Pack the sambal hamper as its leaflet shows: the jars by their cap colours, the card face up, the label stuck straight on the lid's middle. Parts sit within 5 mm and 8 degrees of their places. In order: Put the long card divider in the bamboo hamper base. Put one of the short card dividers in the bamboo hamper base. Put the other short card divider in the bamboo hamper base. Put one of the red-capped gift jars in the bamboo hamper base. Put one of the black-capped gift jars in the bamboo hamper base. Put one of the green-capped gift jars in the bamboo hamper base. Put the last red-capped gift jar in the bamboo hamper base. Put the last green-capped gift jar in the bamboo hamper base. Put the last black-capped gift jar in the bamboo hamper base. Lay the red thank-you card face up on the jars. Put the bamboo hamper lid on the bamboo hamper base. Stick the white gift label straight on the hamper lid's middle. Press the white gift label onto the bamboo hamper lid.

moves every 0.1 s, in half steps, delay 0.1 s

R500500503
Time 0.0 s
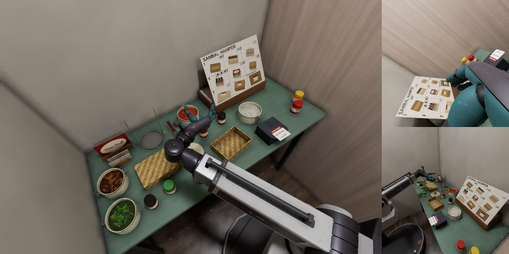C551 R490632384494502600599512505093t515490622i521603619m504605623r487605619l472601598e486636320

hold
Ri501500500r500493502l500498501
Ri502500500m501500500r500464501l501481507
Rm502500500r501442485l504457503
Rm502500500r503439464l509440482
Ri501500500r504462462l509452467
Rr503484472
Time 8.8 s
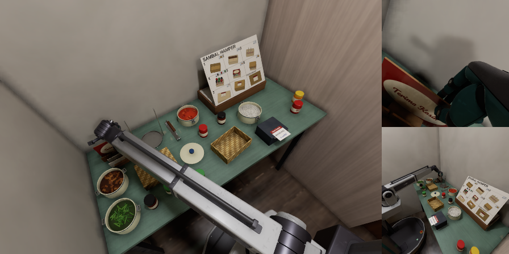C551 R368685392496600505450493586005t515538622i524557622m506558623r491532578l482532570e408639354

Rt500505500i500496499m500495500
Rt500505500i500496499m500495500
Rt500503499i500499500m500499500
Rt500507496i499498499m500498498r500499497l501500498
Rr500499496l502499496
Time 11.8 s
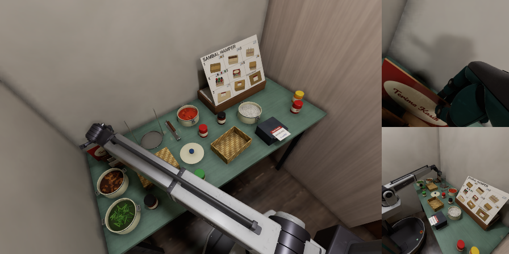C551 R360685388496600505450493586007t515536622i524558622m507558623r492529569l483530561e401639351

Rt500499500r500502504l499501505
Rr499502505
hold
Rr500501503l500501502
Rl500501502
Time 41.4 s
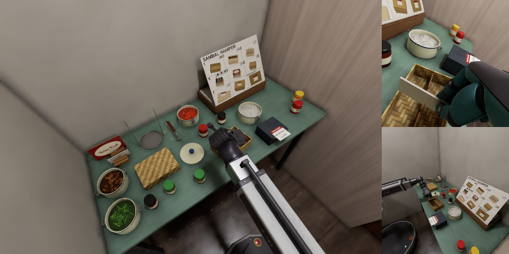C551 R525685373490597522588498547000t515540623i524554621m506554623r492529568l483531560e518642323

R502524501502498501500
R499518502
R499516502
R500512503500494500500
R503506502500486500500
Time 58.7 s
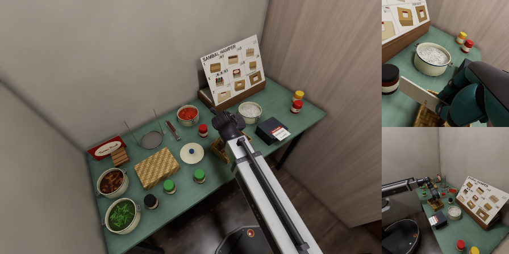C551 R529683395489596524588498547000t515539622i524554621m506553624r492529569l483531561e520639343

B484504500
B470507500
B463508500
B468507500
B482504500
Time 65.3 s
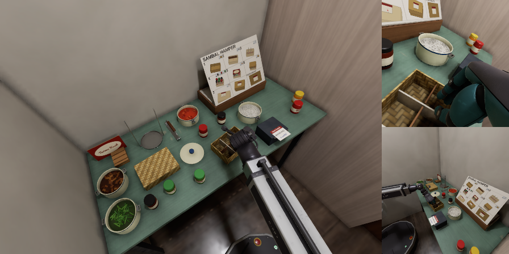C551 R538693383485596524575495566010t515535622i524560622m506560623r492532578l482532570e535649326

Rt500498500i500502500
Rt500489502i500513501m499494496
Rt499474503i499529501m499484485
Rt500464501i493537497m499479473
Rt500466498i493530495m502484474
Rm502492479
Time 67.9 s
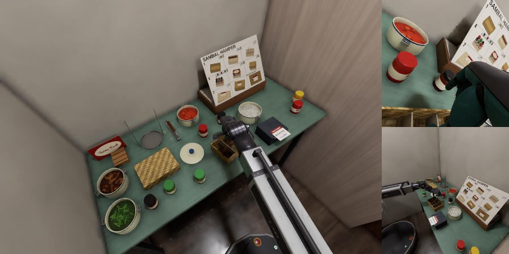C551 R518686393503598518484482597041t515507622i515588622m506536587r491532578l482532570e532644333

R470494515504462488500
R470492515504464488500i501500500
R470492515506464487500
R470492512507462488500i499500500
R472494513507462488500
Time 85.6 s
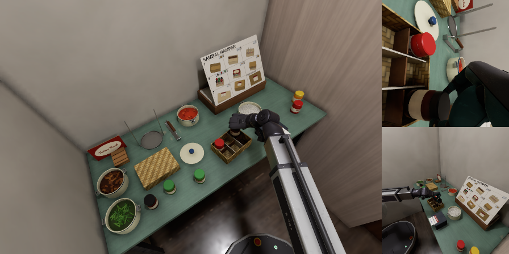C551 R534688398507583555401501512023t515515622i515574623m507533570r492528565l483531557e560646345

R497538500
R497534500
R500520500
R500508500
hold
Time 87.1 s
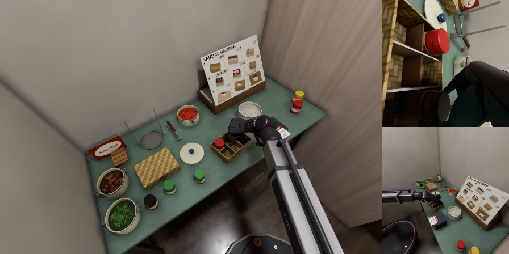C551 R534695398508583555401501513029t515511622i515578623m507533570r492528565l483531557e560652345

Rm500502509r500500506l500500506
Rt500502500m500503508r500500505l499501509
Rt500503500i500499500m499502507r500501503
Rm499501506r500501502l500501505
Rm500501502r500501502
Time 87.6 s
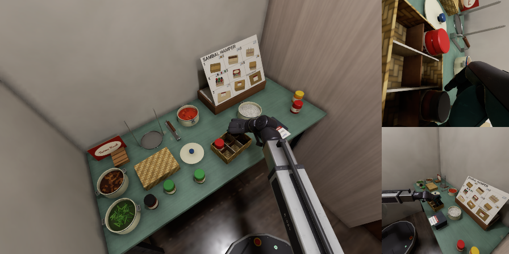C551 R534695398508583555401501513035t515510622i515584623m506536584r492529575l482531568e560652345

Rm500500502l500501502
R499494502r499501502l500501502
R499482502m500500501
R497466500500498500500t501497500i500504500
R497456498500494500500t501496500
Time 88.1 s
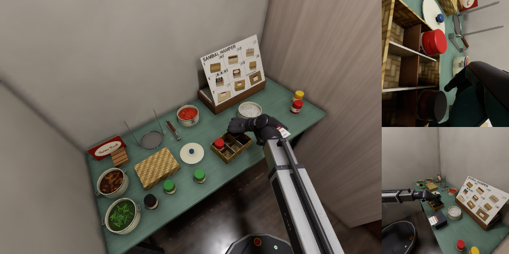C551 R534692398507583555401501512035t515511622i515585623m506536587r491531578l481532570e560649345

R490450490500486500500t500496500
R480454477500476500500
R467460461500468500500
R457468448497464500500
R449476439497462500500
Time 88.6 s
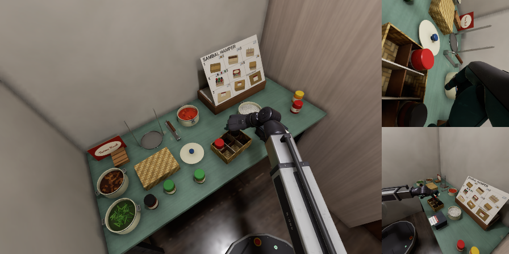C551 R528680390495583555400501490040t515507622i515588623m506536587r491531578l481532570e559639343

R444484432499462502500
R442488428499460502500
R440490427500460500500
R439492426498462499500
R436494426497462500500
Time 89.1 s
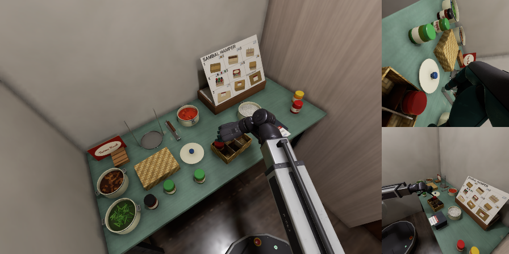C551 R512677372478583551409501458040t515507622i515588622m506536587r491531578l481532570e551636336

R436496426497460500500
R436496426499460502500
R438498427499462502500
R439500429497462500500
R442506431497460500500
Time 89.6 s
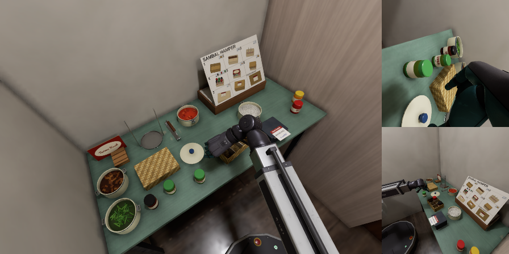C551 R496676352462584540429501430040t515507622i515588622m506536587r491531578l481532570e538636330

R446510437499462502500
R453516447499464502500
R462522457497466500500
R472526470497472500500
R482526484497478500500
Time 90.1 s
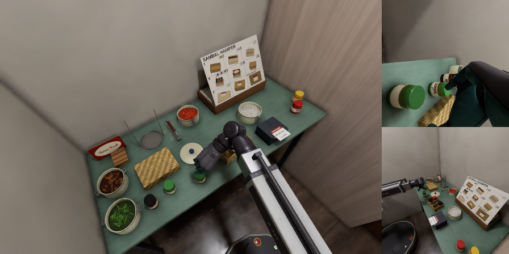C551 R484680339452584526453500412040t515507622i515588622m506536587r491531578l481532570e528639329

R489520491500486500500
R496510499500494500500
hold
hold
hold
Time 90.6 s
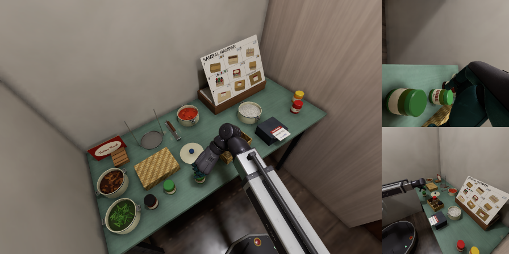C551 R483683338450583523459500409040t515507622i515588622m506536587r491531578l481532570e526642330

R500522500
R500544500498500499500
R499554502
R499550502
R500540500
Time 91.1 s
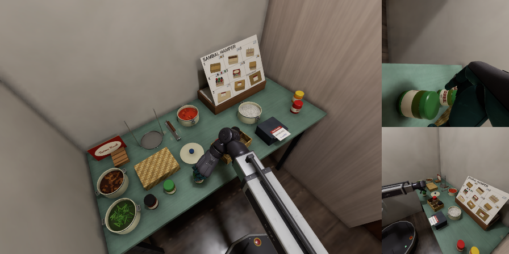C551 R483692338450584522459499409040t515507622i515588622m506536587r491531578l481532570e526649330

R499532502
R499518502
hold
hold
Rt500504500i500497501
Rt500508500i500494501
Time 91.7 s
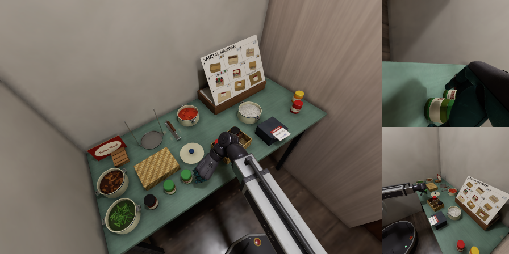C551 R483697338450584522459500409039t515507622i515587623m506536587r491531578l481532570e526653330

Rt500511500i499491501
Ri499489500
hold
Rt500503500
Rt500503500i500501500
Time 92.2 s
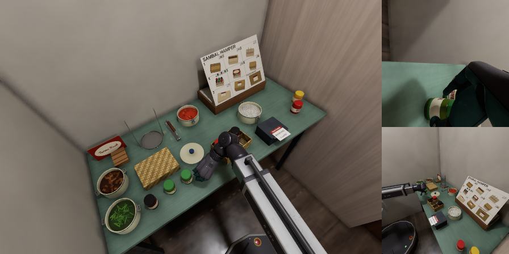C551 R483696338450584522459500409022t515518622i515574623m506536587r491531578l481532570e526653330

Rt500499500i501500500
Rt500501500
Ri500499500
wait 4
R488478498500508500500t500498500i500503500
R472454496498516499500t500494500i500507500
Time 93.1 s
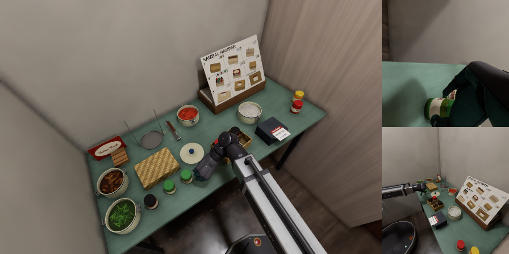C551 R482695338451584523457500410020t515520622i515574623m506536587r491531578l481532570e525651329

R453438496500524500500t500491500i500510500
R438434497500530500500t500489499i500511499
R439450500500532500500
R446472503502530501500t500495500
R462494503502526501500
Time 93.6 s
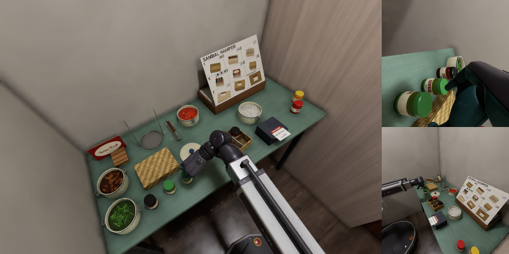C551 R469682338459585535436500423039t515508622i515587623m506536587r491531578l481532570e516640322

R479508501502518501500
R490510503502510501500
R496506502
hold
hold
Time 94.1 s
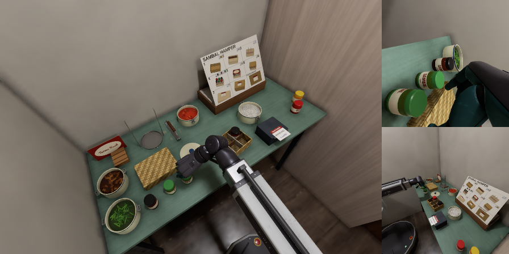C551 R466683338462584539429501429040t515507622i515587622m506536587r491531578l481532570e515642319

R500522503
R500544503
R502552501
R502548501
R502540501
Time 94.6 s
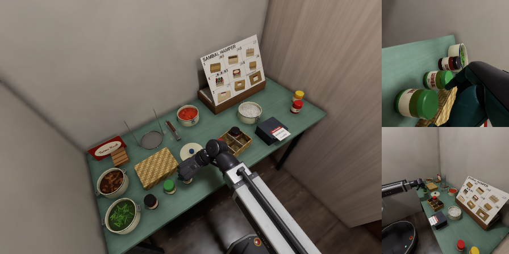C551 R467692338462584539429500429040t515507622i515587622m506536587r491531578l481532570e515649319

R500532500
R500518500
hold
hold
Rt500502500i500499500
Rt500506500i500495501
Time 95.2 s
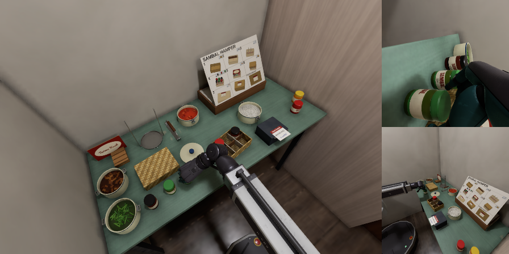C551 R467697338462584539429501429039t515507622i515587623m506536587r491531578l481532570e515653318

Rt500509500i500492501
Rt500510500i500492500
Ri500494500
Rt500498500i500498500
Rt500494499
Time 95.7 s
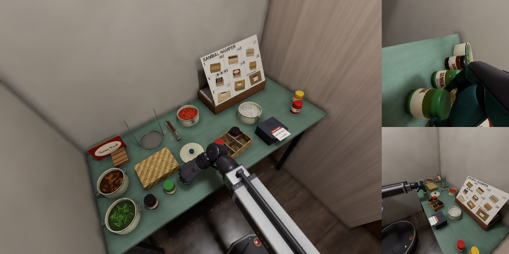C551 R467697338462584539429501429026t515516622i515579623m506536587r491531578l481532570e515653318

Rt500500499i500495500m500499498r500500497l501500498
Rt501509498i501488499m500498496r501499496l502499496
Rt501511499i501488499m500498496r501499496
Rt501512498i501487498m500498496r500499496l502500496
Rm500498496r500499496l502500496
Rt501512498m500498496r500499496l501499496
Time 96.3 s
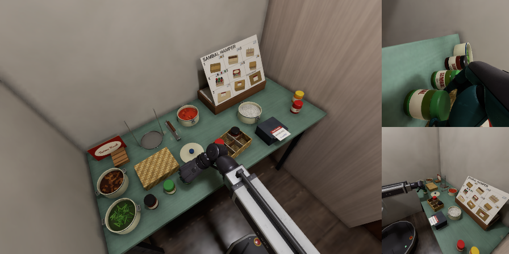C551 R467697338462584539429501429024t515515622i516575623m506534582r492530574l483532565e515653318

R499502502499500502500m500499496r500499496l501499496
Rm500499496r500499496l500499496
Rm500499496r500499496
Rm500499496r500499496l500500497
Rm500500496r500500496
hold
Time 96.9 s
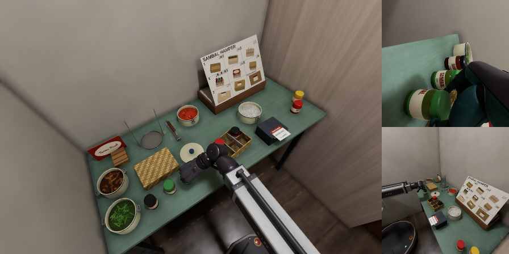C551 R467697338461584539429500429023t515516622i516575623m507531574r492528567l483530558e515653319

R500496503
R500474503m500501498r500500497
R502450504500504500500
R512438514500518500500
R524440527500530500500
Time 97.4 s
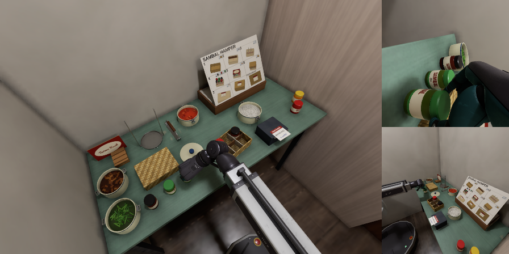C551 R467690339462584539428500431023t516516622i515575623m507533571r492528565l483530557e516649319

R539448541500538500500
R549456551500540500500
R555464556500540500500
R560468560500540500500
R563470563500540500500
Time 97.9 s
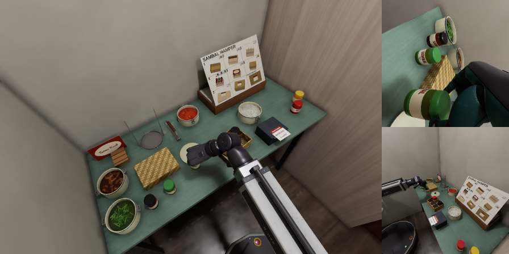C551 R482677352479584550407500462023t516516622i515575623m507533571r492528565l483530557e526637318

R564472564501540498500
R566474565501540498500
R566476565503540500500
R566478565503542500500
R564480564501542498500
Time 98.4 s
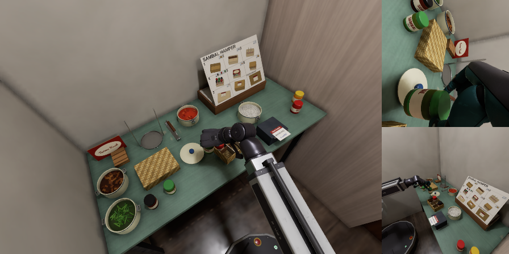C551 R500670368498584554400500497023t516516622i515575623m507533571r492528565l483530557e535632322

R564482564501542498500
R563484563501540498500
R558490559501540498500
R552498554501540498500
R542508546501536498500
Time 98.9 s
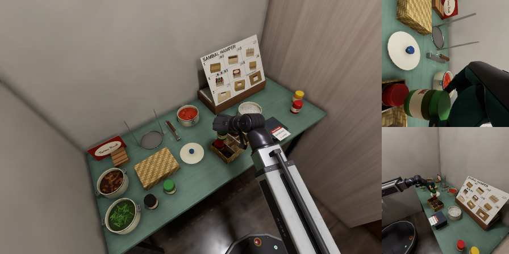C551 R516667383517584551406500533023t516516622i515575623m507533571r492528564l483530557e541629328

R533514536501532498500t499512498m500500499r499501498l501501500
R520520523501526498500
R512520514501520498500
R503514505501512498500
hold
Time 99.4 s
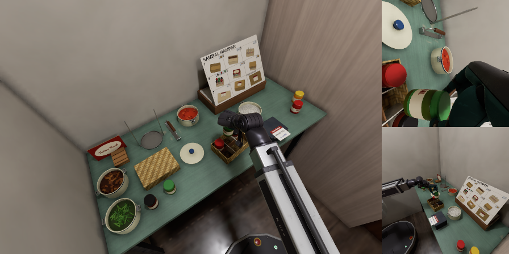C551 R523671389528584547414500552023t514516622i515575623m507533570r492529564l483531556e540632330

hold
R499500502
hold
hold
R496522502498500499500
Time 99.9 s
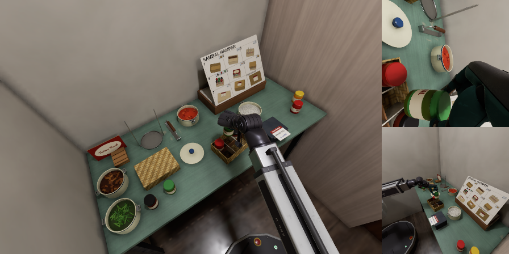C551 R523671389528584547415500552023t514516622i515575623m507533570r492529564l483531556e539632330

R496544502496498499500
R498548503
R498542503
R499536502498500499500
R499530502
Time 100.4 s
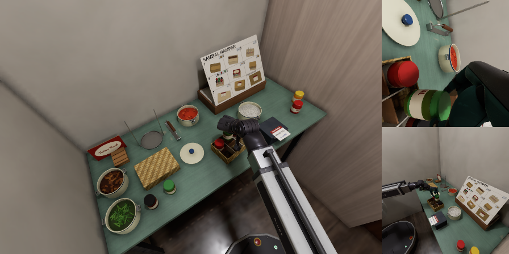C551 R522682389529585545414502551023t514516622i515575623m507533570r492529564l483531556e539640331

R499528502
R498532499
R498536499t502512498r500500499l500500501
R500538500
R499540502
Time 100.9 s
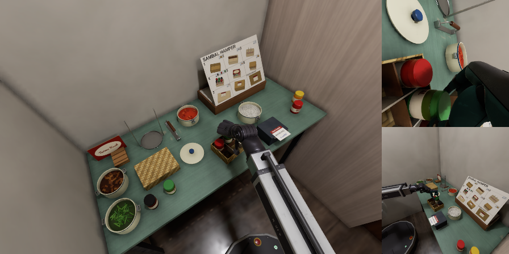C551 R522691389529585545414502551023t515515622i515575623m507533570r492529564l483531556e539647331

R499536502
R497522500
hold
hold
hold
Rt500506499i500494500
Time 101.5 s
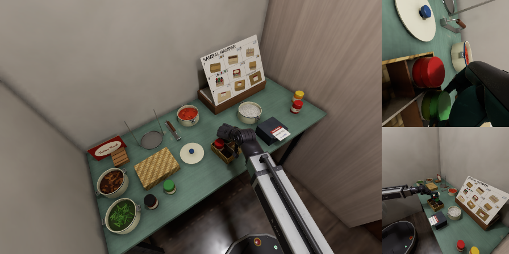C551 R522696389529585545414502551023t515515622i515575623m507533570r492529564l483531556e539651331

Rt501500500i500501500r499500500
Rt500499500r499500500
Rr501500500
Rt500499500i501500500r501500500
Rt500498500i500501500
Rt500495500i500504500
hold
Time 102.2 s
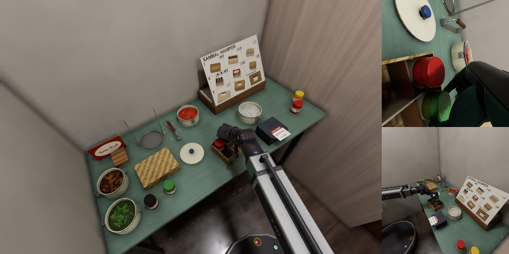C551 R522696389529585545414502551028t515512622i515578623m507533570r493529565l483531557e539651331

Rt500498500i500504500m500501506r499500503l500500502
Rt500501500i500503500m500502509l500500508
Ri500503500m500502509r499501509l500499508
Rm500502508l500500506
Rm500502507
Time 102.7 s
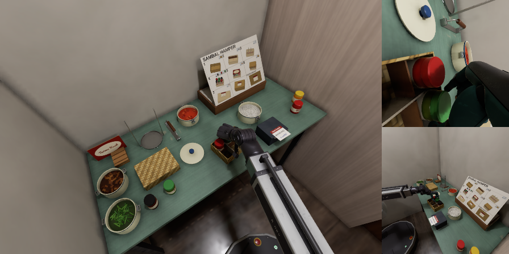C551 R522696389529585545414502551033t515511622i515584623m507535580r492529573l482530564e539651331

Rm500501506r500501503l500501502
Rm500501504r500501503l500501502
R499494502r500501503l500501505
R499482502l500501505
R502466501t500498500i500502500r500501501
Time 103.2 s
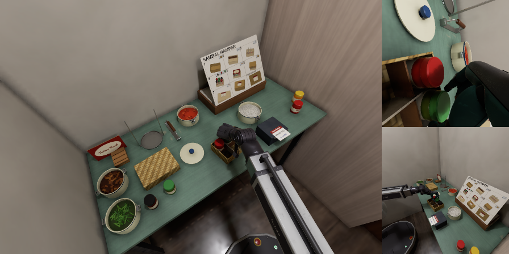C551 R522694389529585545414502551034t515511622i515584623m507536586r492531578l482532569e539650331

R505450504500502500500t500496500i500504500
R523444513500506500500
R550446527500508500500
R576458540500510500500
R589470545500512500500
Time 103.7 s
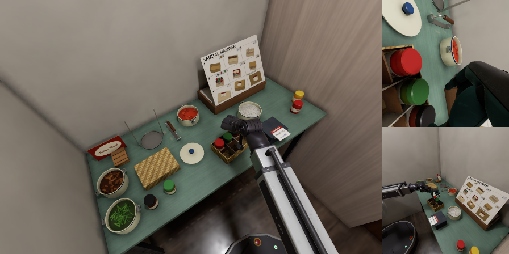C551 R529682392530585544416502555040t515507622i515588622m507536586r492532578l482532570e543641333

R595480547503512500500
R597488549503510500500
R597492549501510498500
R598494550501510498500
R598494550501510498500
